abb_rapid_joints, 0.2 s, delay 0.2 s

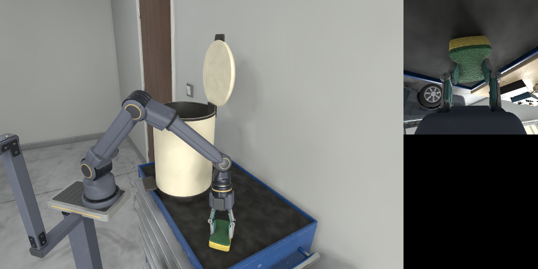R joints 13 35 23 98 -37 50 122, 577 -28 29, 11 -25 -96, 99 -2 12, 46. Camera 645 -592 589, -23 90 -38, 96 26 3
MoveAbsJ [12.9,35.3,22.6,97.9,-37.4,49.8,122.4], vmax, fine, tool0;
g_MoveTo 45.5;

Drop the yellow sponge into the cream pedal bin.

MoveAbsJ [13.4,30.4,24.2,95.7,-33.2,56.1,118.5], vmax, fine, tool0;
g_MoveTo 43.9;
